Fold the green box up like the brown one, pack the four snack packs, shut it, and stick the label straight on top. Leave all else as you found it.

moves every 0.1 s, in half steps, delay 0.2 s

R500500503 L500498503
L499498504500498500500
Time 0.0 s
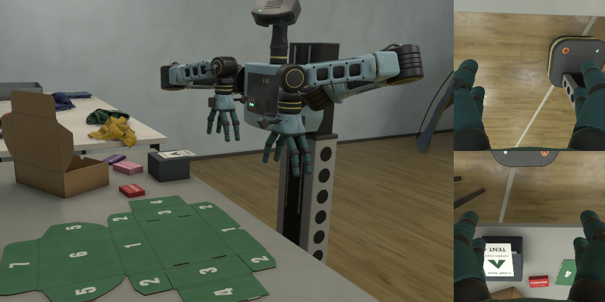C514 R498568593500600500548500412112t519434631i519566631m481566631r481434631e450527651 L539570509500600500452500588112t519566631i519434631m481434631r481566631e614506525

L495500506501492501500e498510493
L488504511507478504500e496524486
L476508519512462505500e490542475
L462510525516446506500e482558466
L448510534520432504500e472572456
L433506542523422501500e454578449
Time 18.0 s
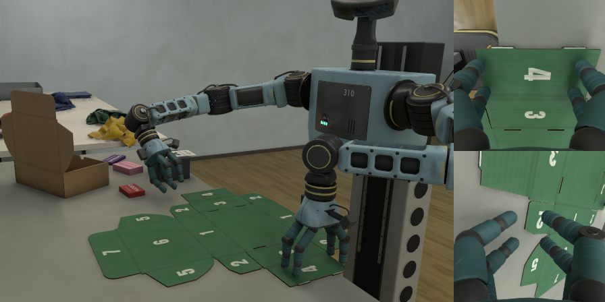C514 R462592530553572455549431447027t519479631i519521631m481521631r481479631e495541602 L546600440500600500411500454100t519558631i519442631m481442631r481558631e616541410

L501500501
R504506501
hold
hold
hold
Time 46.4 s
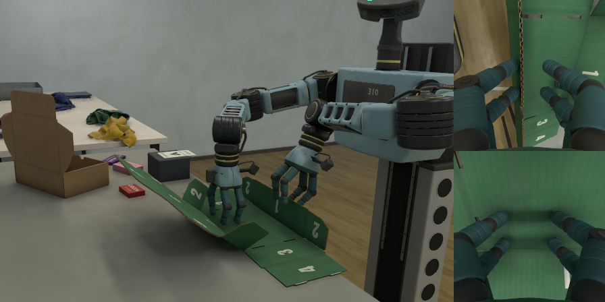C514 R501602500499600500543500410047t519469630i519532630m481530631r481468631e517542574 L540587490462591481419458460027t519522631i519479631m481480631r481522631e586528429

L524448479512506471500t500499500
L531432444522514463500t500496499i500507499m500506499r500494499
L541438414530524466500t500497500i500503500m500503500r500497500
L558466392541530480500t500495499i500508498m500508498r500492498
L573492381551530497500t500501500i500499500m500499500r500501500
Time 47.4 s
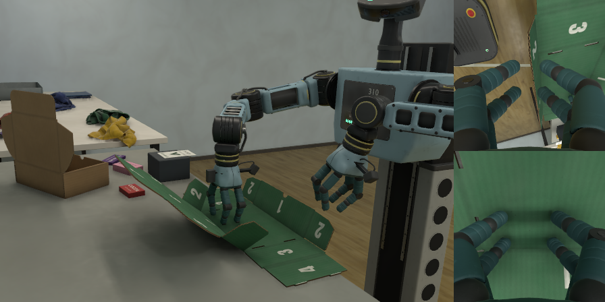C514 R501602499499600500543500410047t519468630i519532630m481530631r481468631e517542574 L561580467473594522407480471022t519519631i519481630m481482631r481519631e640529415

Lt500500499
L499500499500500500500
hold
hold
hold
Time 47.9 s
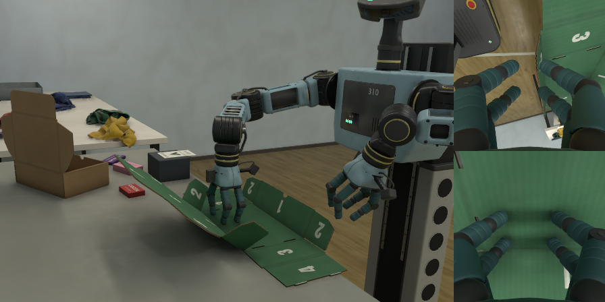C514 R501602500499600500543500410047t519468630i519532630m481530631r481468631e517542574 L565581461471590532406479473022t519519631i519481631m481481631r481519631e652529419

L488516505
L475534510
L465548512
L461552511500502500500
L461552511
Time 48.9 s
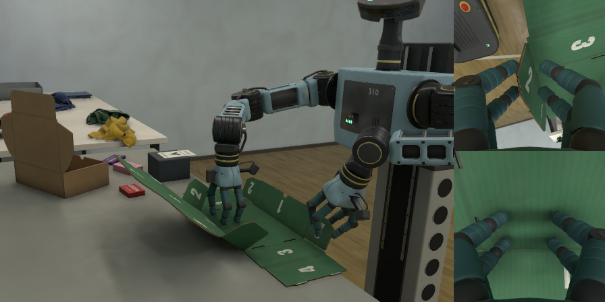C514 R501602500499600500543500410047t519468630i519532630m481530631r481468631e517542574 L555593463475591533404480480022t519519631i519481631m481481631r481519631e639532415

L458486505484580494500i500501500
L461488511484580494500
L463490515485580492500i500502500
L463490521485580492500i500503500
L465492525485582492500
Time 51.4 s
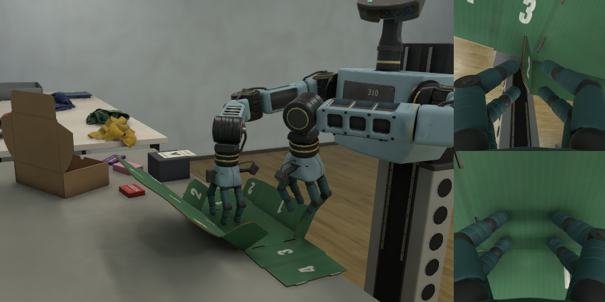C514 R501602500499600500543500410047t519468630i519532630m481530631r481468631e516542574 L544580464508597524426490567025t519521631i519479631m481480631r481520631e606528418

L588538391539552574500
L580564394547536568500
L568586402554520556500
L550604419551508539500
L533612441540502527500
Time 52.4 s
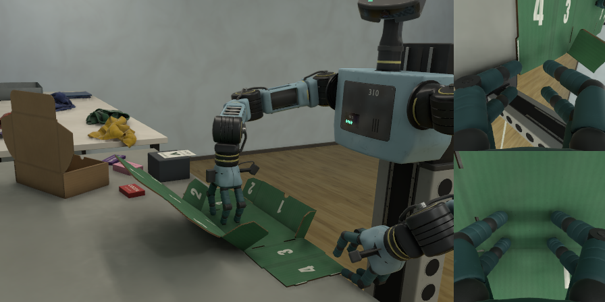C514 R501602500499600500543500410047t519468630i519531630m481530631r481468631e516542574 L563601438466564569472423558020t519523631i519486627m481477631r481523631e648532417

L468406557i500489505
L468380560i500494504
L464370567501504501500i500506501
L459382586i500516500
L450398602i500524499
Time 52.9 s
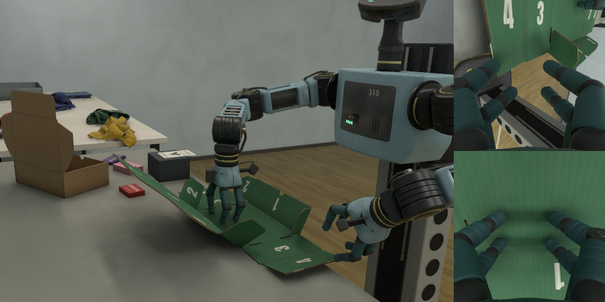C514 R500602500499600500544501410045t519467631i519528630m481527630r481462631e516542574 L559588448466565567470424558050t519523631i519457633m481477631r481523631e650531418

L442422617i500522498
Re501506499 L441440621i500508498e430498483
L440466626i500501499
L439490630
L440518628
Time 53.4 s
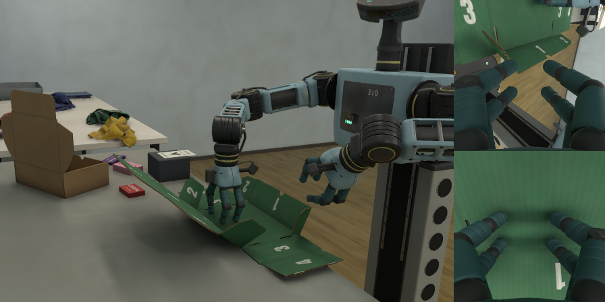C514 R500602500499600500544501410045t519468630i519529630m481528630r481463631e516542574 L548570469467565569471424558028t519523631i519479631m481477631r481523631e642531416

L444536621
L460534587
hold
hold
hold
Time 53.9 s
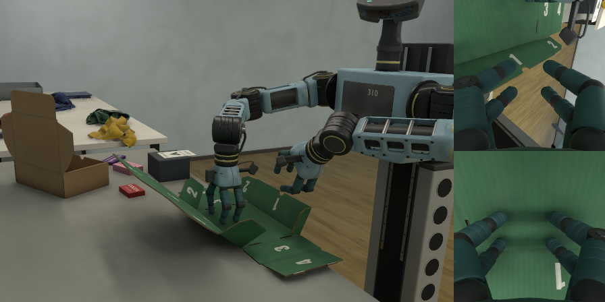C514 R500602500499600500544501410045t519468630i519529630m481528630r481463631e516541574 L537574491467565569471424558029t519523631i519477631m481477631r481523631e622532415

hold
hold
L501498493
L516482464
L534464428
L550462398
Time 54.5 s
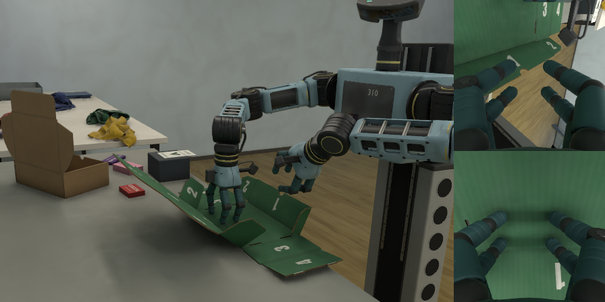C514 R500602500499600500544501410045t519467630i519529630m481528630r481463631e516541574 L537574492466564569472423558030t519523631i519477631m481477631r481523631e620533415

L559472382
L562496376
L559514376
L558526380
L554520388500500497500t500506500i500494500m500494500r500506500
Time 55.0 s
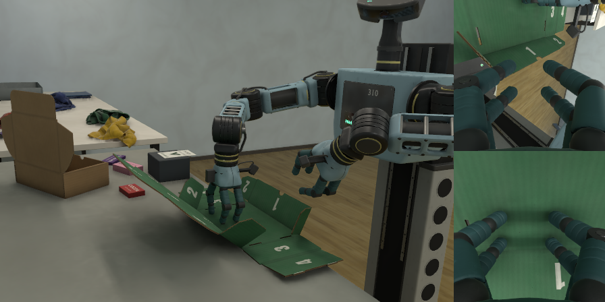C514 R500602500499600500544501410045t519467630i519529630m481528630r481463631e516541574 L547569471466564569472423558030t519523631i519477631m481477631r481523631e638531415

L545484404496492489500t500510500i500490500m500490500r500510500
L532446422491478476500
L515430447484458454500
L497436468479436436500i500497500
L482452487478420425500
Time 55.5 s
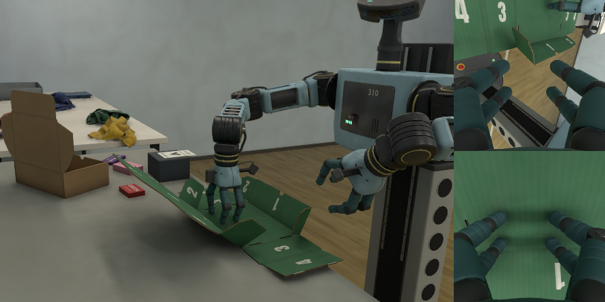C514 R500602500499600500544501410045t519467630i519529630m481528630r481463631e516541574 L557567451466568565463427557046t519532631i519469631m481469631r481531631e651529418

L469466502480408423500e419488479
Re503516500 L460480518484400430500e408484480
L452490533489392437500
L445500547491386447500
R503516500 L440504556493384454500
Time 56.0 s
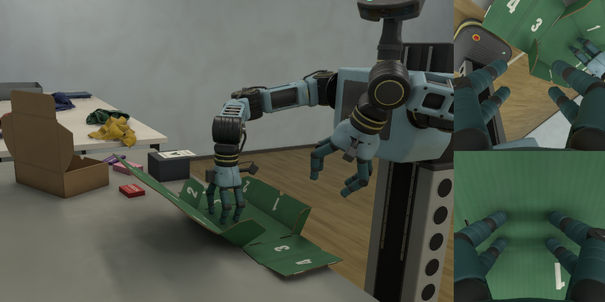C514 R500602500499600500544501410045t519467630i519529630m481528630r481463631e516541574 L553560449476589538410465526049t519533631i519467631m481468631r481533631e641527415

R503502500 L434508562493382459500
R506482502500494497500 L433512564495380463500
R511446515500462497500r500505500 L435514565495380463500e376470526
R516408533499424499500t500505501i500495501m500494501r500505500 L436520566495378466500e376468537
R523384550499394499500t500512500i500488500m500488500r500513499 L440528567495378469500
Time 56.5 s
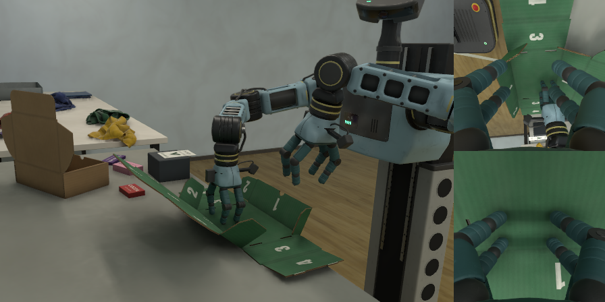C514 R500601500500600501545501411048t519467631i519531631m481531631r481466632e516542574 L540562459485597517413495450049t519533631i519467631m481468631r481533631e618523415

R526380558497382500500 L440542565494378473500
R529396573495378503500t500505500i500495500m500494500r500511500 L439562560494378479500
R534422589486380507500t500505500i500496500m500497500 L440580556495376485500
R541458611475388510500t500502500i500496499m500495499r500503499 L442594553494378489500
R545488628465398512500t500507498i500488497m500488496r500510497 L448600550494386492500
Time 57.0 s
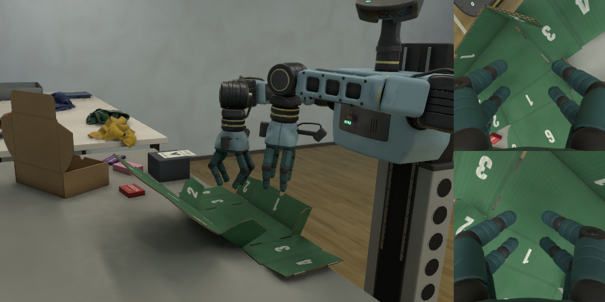C514 R505580510499600497593500463028t519478631i519522631m481521631r481479631e513533585 L528570471497600505480504402049t519533631i519467631m481468631r481533631e595519424

R548506636460404512500t500502500i500497500m500496499r500504499 L463600539494414495500
R548516639458408514500t500505499i500493498m500493498r500509498 L477598523497446497500
R550520637457408513500t500498501i500505501m500506501r500496501 L491594510
R548518630460414512500m500506502 L499590501
R535512593469438510500i500505502 L503582500
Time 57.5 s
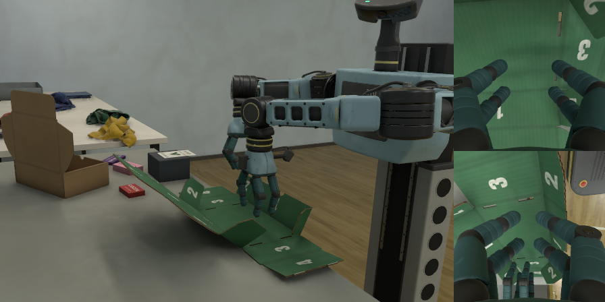C514 R513578534500596471595509530015t519483630i519514630m481513629r481487630e520535621 L519589479501600500541499409049t519533631i519467631m481467631r481533631e580525434

R522506554r500497501 L504572498
R510502519493486502500 L503550497
hold
hold
hold
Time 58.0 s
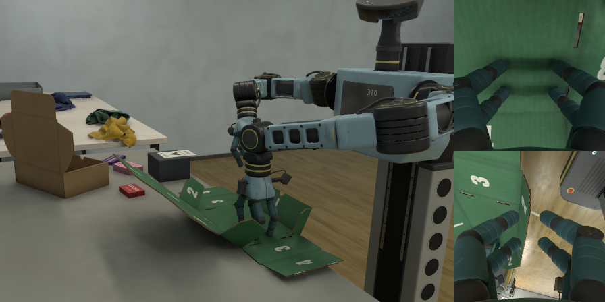C514 R519580549507590457579521557022t519481631i519519631m481519631r481481631e538533645 L519602480500600500544500410049t519533631i519467631m481467631r481533631e579531435

hold
Lt500501501m500499501
R495514493500498500500 Li500499501
R488540487
R480564480501496499500
R477578474503494500500 Lr500501501
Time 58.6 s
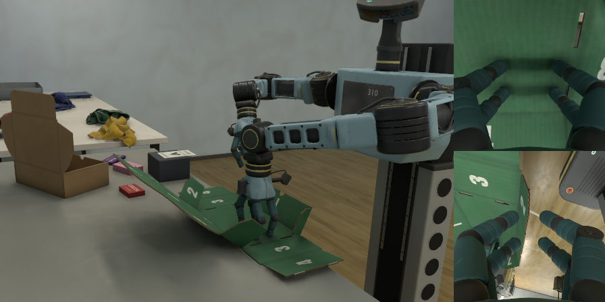C514 R519581549507590457579521557022t519481631i519519631m481519631r481481631e538533644 L519602480500600500544500410049t519533631i519467631m481468631r481533631e579532435

R473564471503482503500 L503520497500500500500m500498501
R470534468507460504500 Li500498501
R470506465510440506500e445512433 Lt499501501
R474490463515426508500 L501520496
R479486463515420510500
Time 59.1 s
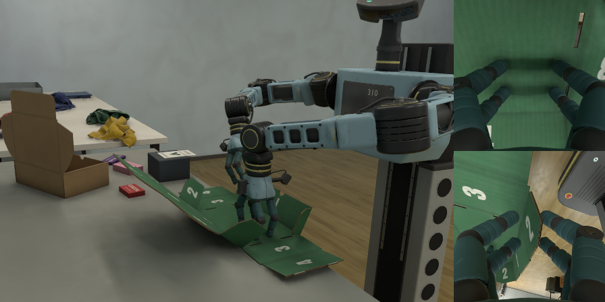C514 R514593544511591459573520565022t519481631i519519631m481519631r481481631e532539638 L519602480500600500544500410049t519533631i519468631m481468631r481533631e579532435

R483486461515420510500i500499499
R489486461516420509500 Lm500497501
R493488459516420509500i500498499 Li500497501
R497490458516418509500i500497499
R500492457515418508500
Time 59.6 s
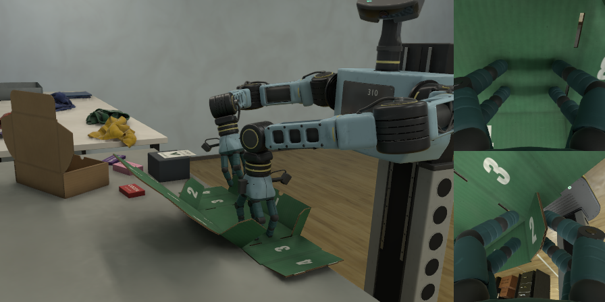C514 R510591538523595478528515595024t519481631i519521631m481519631r481481631e521540622 L519602480500600500544500410049t519533631i519468631m481468631r481533631e579531435

R505494459515420508500
R509496460515420508500i500497499 Lm500496500
R515498459516420509500 Li500497500r500501500
R519498461516420509500i500497500 Lt499501500i500496500
R530502460513424509500
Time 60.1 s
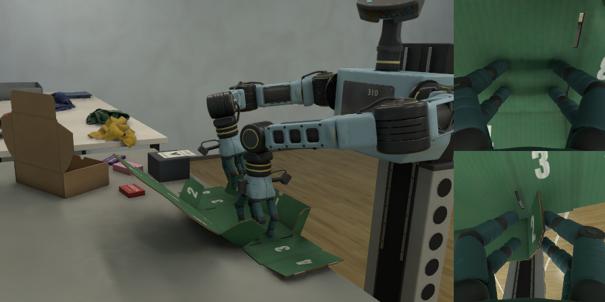C514 R510589530523597502472504596023t519481631i519520631m481519631r481481631e515539603 L519602480500600500544500410049t519533631i519468631m481468631r481533631e579531435

R544508456512430508500e498478426 Lt499502500
R544512462509446505500e500472436 Lm500497501
R531508474 Li500497501
R508504497500500500500 Lr500502501
R487498518493536496500i500501500m500499499 Lt500502501
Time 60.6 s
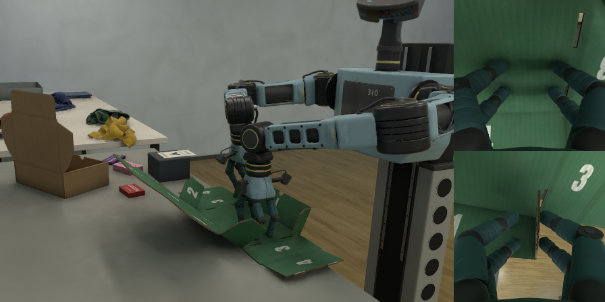C514 R516590523512597521429493570021t519481631i519518631m481519631r481481631e513536587 L519602480500600500544500410050t518533631i519467631m481467631r481532631e579531435

R470496534487562494500m500498499
R462494543484578491500i500502500m500498499 Lr500503501
R462486546484582491500
R463474548487582491500 Lm500497501
R470452549488574492500
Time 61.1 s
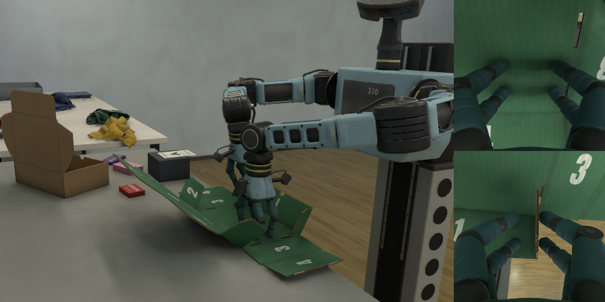C514 R515590526517598514445498583022t519481631i519519631m481519631r481481631e513535594 L519602480500600500544500410050t518533631i519467631m481467631r481532631e579531435

R477424547490564494500
R480426559479534497500t500496500i500504500m500504500r500496500
R474456584456494504500
R466496608436462512500 Lt501502500i500496501
R461524623423446520500
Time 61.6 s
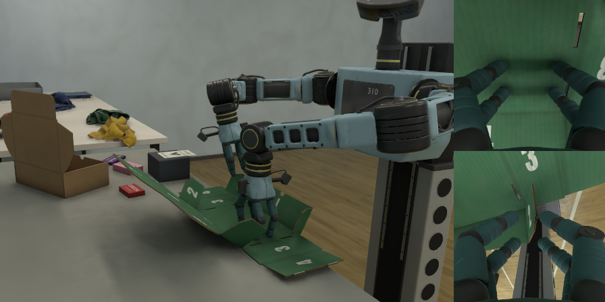C514 R509579535524597493490510599023t519480631i519520631m481519631r481481631e516533612 L519602480500600500544500410050t518533631i519467631m481467631r481533631e579531435

R462546621417448525500
R469566614415460526500 Lr500503501
R474584602417474528500
R476596594421484526500 Lt500501501m500496501
R479606575436492521500
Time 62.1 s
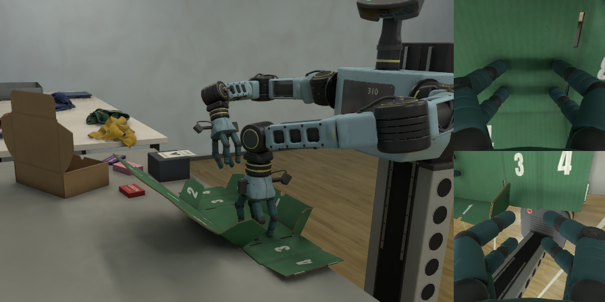C514 R503583557522585451460553575030t519477631i519523631m481523631r481477631e537534643 L519602480500600500543500410050t519534631i519467631m481467631r481533631e579531435

R483612552459498517500
R495596517478500510500
R510564485 Lr500502500
R523528456 Li500495501
R534504434
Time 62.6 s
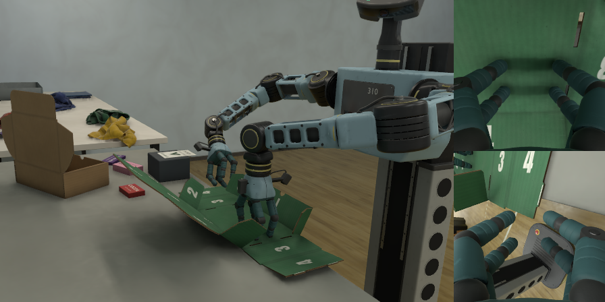C514 R499603570516561422448572545030t519477631i519523631m481523631r481477631e546534650 L519602480500600500543500410050t519534631i519467631m481467631r481533631e579531435

R533472433504500496500
R522432448508500488500 Lm500496501
R513398461512500481500
R512380465515500474500
R517378454517498469500
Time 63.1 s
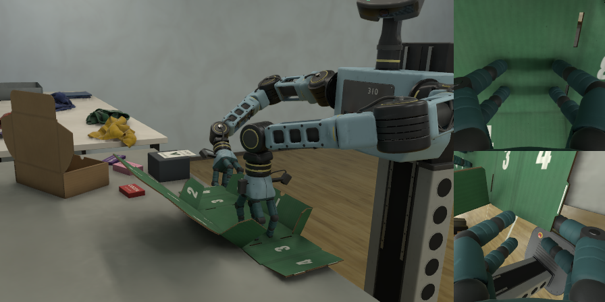C514 R504603560517561422449573546030t519477631i519523631m481523631r481477631e545536649 L519602480500600500543500410050t519533631i519467631m481467631r481533631e579531435

R522384439516498466500i500498500 Lt499501500
R529394425515500468500 Lm500495500
R537408413514500472500e446504458
R545426401510500480500i500496499e446500455
R553446392 Li500495501
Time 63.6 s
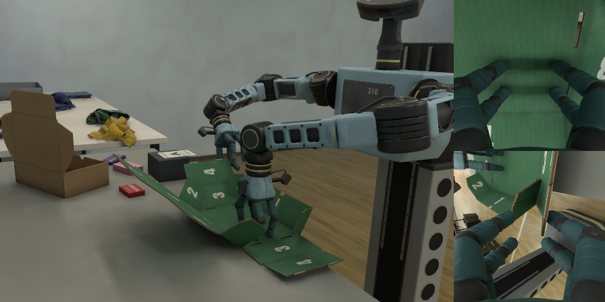C514 R508579550530564429464576553032t519477631i519525632m481523631r481477631e541534646 L519602480500600500543500410050t519533631i519467631m481467631r481533631e579531435

R558470386i500495499 Lt499500501
R562492381i500495499 Lm500497501
R562512381i500495499 Li500494501m500498501r500501501
R561532386i500495499
R551536406 Lm500499501
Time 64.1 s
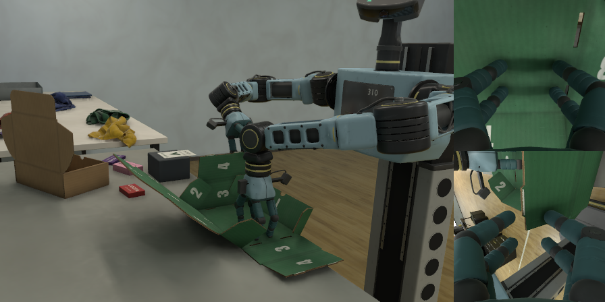C514 R519569530536565433470576557031t519477631i519524631m481523631r481477631e530535636 L519602480500600500543500410050t518534631i519467631m481465631r481533631e579531435

R533530441
R515516471 Lt500499500m500500501
hold
Ri500502501 Lm500501500
Ri500503501
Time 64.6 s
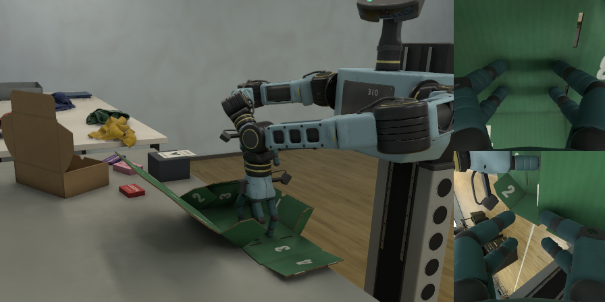C514 R527574513536564432470577557026t519477631i519519630m481523631r481477631e523539625 L519602480500600500544500410050t518533631i519467631m481465631r481533631e579531435

R500502497i500504501 Lm500502500
Ri500505501
R497498503 Lm500503500
R480482535i500506502
R459466573i500507502 Lm500504500r500501500
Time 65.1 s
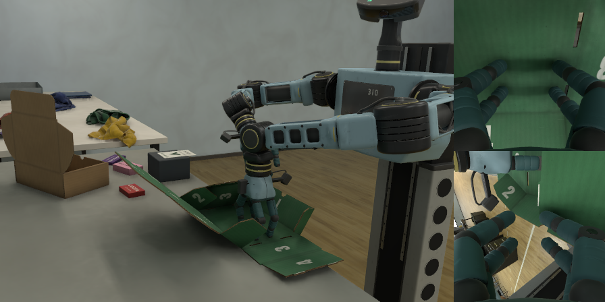C514 R528574513536564432470577557026t519477631i519519630m481523631r481477631e523539625 L519602480500600500543500410050t518533631i519467631m481465631r481533631e579531435

R441464606i500507502 Li500495500
R434476623i500506501
R433502627500500503500i500505501 Lm500505500
R434520626499498504500 Lt501499500
R437522620498498506500i500501500 Lm500505500
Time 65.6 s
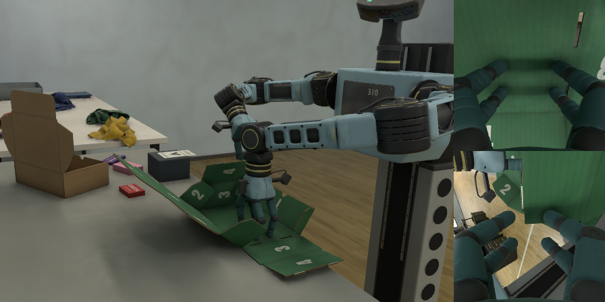C514 R520569527535564432470577557032t519477631i519525632m481523631r481477631e529536635 L519602480500600500543500410051t518534631i519466631m481465631r481534631e579531435

R442506608499498510500t500494500i500504499m500507500r500493500 Li500499500m500504500r500499500
R447468581516500515500t500490500i500506499m500510500r500490500 Lt500495499i500506499m500508499r500493499
R453434544541500520500e482474487 Lt500494499i500509499m500510499r500490499e501508499
R462426485567500527500 Li500509499
R473440431584502534500 L504516496t500495500
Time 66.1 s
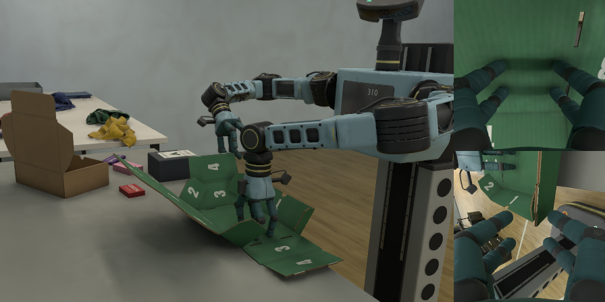C514 R508571550532566432466575557041t519472631i519529631m481527631r481473631e539533646 L519602480500600500543500410052t519534631i519466631m481466631r481534631e579531435

R487466387583504536500 L504502496t500498501i500505500m500506500r500494500
R499490363570504535500 L503480497501498499500t500500501i500502500m500504500r500496500e500482497
R508512355554504532500e419462319 L505440497504498501500i500499500m500502500r500499500
R515528356543502527500e444470319 L508398499507496504500t500496500i500504500m500506500r500495500
R516552367534502522500 L514370499512496505500t500488497i500515496m500516496r500484496
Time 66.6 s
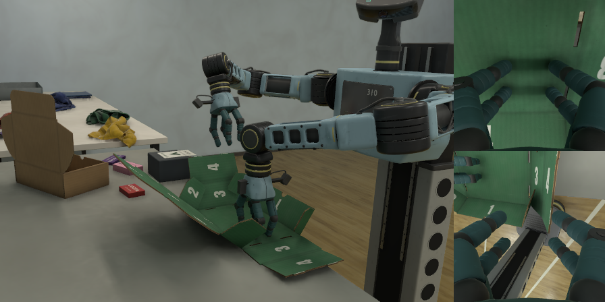C514 R502562539517594472456533584050t519467631i519533631m481532631r481468631e521528624 L519602479500600500544500410040t519529631i519473630m481471630r481528630e579531435

R511576379525500517500 L522370493515496508500t500496500i500503501m500503501r500497501
R503596391518500513500 L538392467522498511500t500498500i500503500m500503500r500497500
R500608404513500512500 L559420440528498514500t500492499i500512498m500512497r500488497
R500610428 L578450414534498516500t500498500i500503500m500504500r500497500
R503606454505500507500 L590472401535500518500t500501501i500496501m500497501r500504501
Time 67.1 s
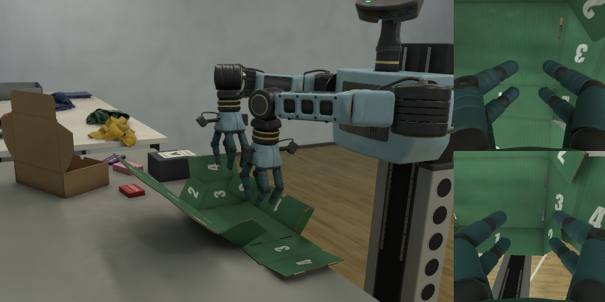C514 R503573514504600496454505588050t519467631i519533631m481532631r481468631e513526591 L521580478495600508546509412028t519523630i519479630m481479630r481521630e586522429

R503600479 L596490398538500518500
R501596493 L597504399539500519500i500493502r500507502
R500586500 L598526408542500521500
R501576501 L600546415544500523500
R500552503 L599566424544500523500
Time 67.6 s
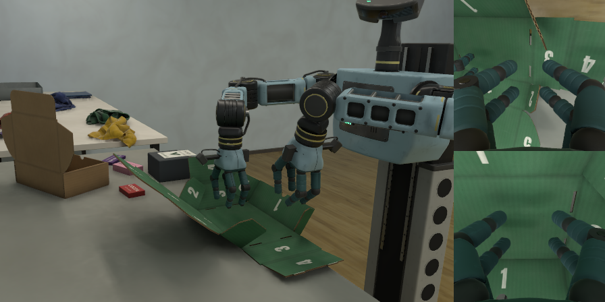C514 R503594504500600501454500589050t519467631i519533631m481532631r481468631e514534580 L537574460483593532543536417028t519522631i519478630m481479631r481522631e618527415

L598576432544500523500
L595584437544500523500
R500520503m500501501r500499501 L587582441541498523500
Rt499499501 L562560456529498518500
hold
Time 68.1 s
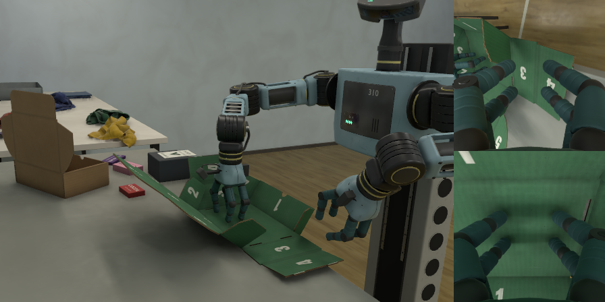C514 R503602504500600500454500589050t519467631i519534631m481532630r481468631e515538579 L557585445470575559535566434030t519523631i519477631m481478631r481523631e648530417

Ri500499501r500498501
hold
hold
Rr500498501
Rm500501501r500498501 L499512501
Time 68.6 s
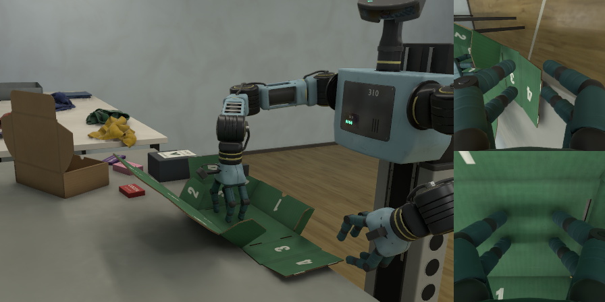C514 R503602504500600499454500589050t518467631i519533631m481533631r481468631e515538579 L565593440464564568530577443030t519523631i519477631m481478631r481523631e654530419

Ri500498500 L501534501
Rr500498501 L501556501
L504568501
L498560509
L490540526
Rt500498500 L476518545
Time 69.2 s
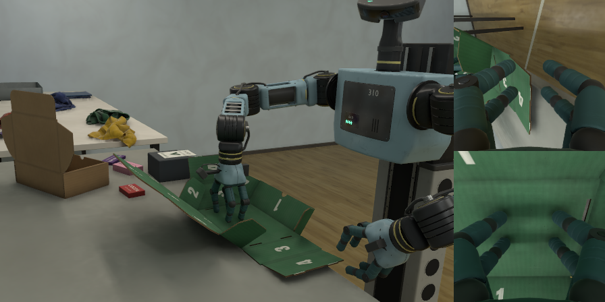C514 R503602504500600499454500589050t518467631i519533631m481533631r481467631e515538579 L565600440464564568530577443030t519523631i519477631m481478631r481523631e652531418

Rm500502502 L466500563
L466472563
Ri500498501r500498501 L473434548
L481402537
L482384535
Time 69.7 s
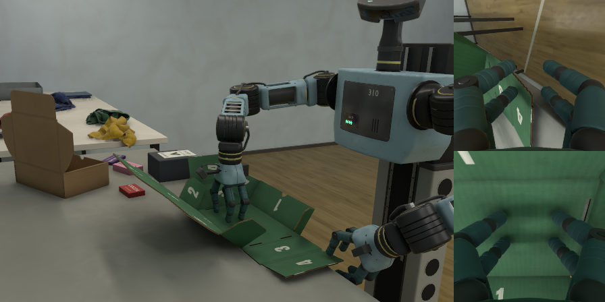C514 R503602504500600500454500589050t518467631i519533631m481532631r481467631e515538579 L561604448464564568530577443030t519523631i519477631m481477631r481523631e648533417

Rm500503501 L476382545
Ri500498500 L468390560
Rt500499500 L459400573
L453414586r500497499
L448432598
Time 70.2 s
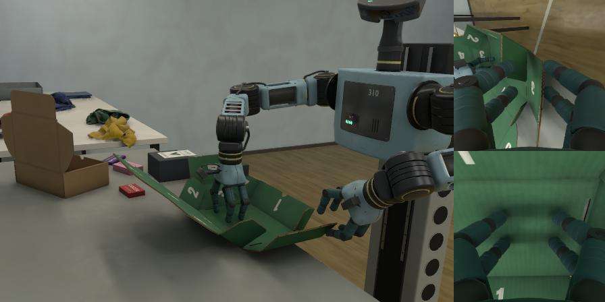C514 R503602504500600500454500589050t518467631i519533632m481532631r481467631e515538579 L557583456464565567530576443030t519523631i519477631m481477631r481525632e651530418

Re500510500 L443450607r500496499e422496482
L440472613r500496499
Rm500503500 L439492614r500496499
L440514613r500496499
Rm500504500 L442534611r500496499
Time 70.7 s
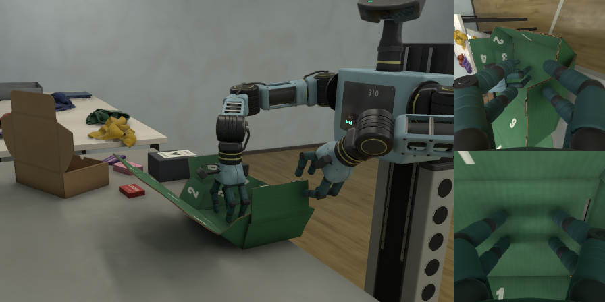C514 R503602504500600500454500589051t518466631i519533631m481532631r481467631e515538579 L547569476464565567530576443030t519523631i519477631m481477631r481525631e638530415

Ri500498500 L453538592
Rr500497501 L470530561
Rt500500501
Ri500497500 Lr500501501
L497504503501500499500r500502501
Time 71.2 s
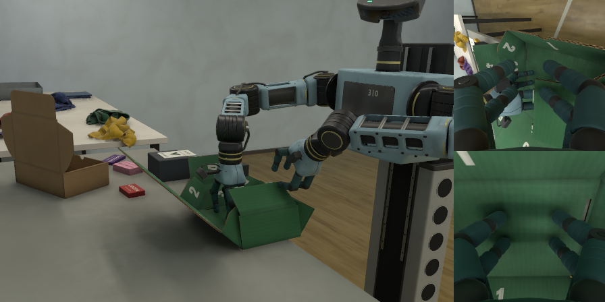C514 R503602504500600500454500589051t518466631i519533631m481533631r481467631e515538579 L536574495464565567530576443030t519523631i519477631m481477631r481520630e618531415

Lr500503501
Lr500504502
Rm500504501 Lr500505502
Lr500506502
Rt500500499 Lr500506502
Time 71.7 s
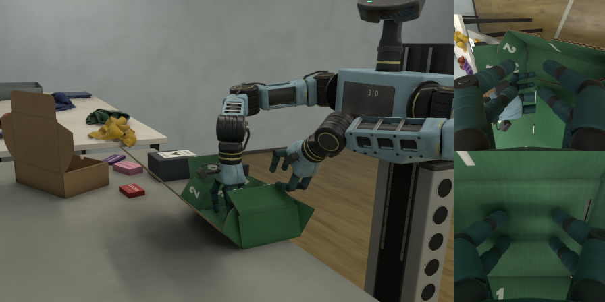C514 R503602504500600499454501589051t518467631i519534631m481533631r481467631e515538579 L536575496464564568530577443030t519523631i519477631m481477631r481519630e617531415

L501498496r500507502
L516482466r500507502
L536466433r500508501
Rm500504502r500497501 L551464403r500507501
Rt500500501 L560472387
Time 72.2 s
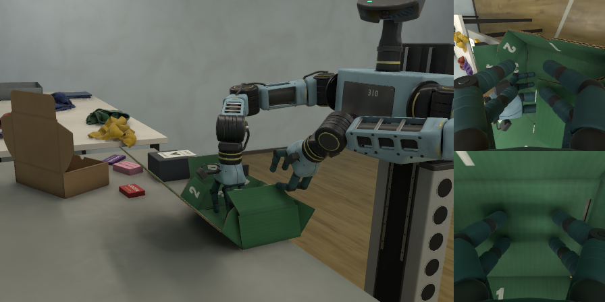C514 R503602504500600500454500589050t518467631i519533631m481533631r481467631e515538579 L536574495464564568530577443030t519523631i519477631m481477631r481521631e618531415

Rm500505502 L562492384
Ri500497500 L564512383
L561528386r500501500
L557532390t500495500i500505500m500504500r500495499
Rr500496501 L547494405496502499500r500493499
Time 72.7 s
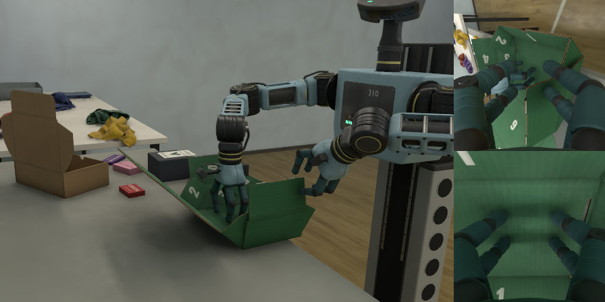C514 R503602504500600500454500589049t518467631i519532631m481533631r481467631e515538579 L548570474464564568530577443030t519523631i519477631m481477631r481527632e640530415

L531450426490502494500m500504500r500493499
Ri500501500 L493426462469502483500r500494499
R500518506i500502500m500504501 L453430496449504471500t500497499i500504499m500503499
R499504504 L412452521434508463500t499500500i500501500m500501500r500497500e324472473
R502482507r500495501 L384474531431514460500t500501500
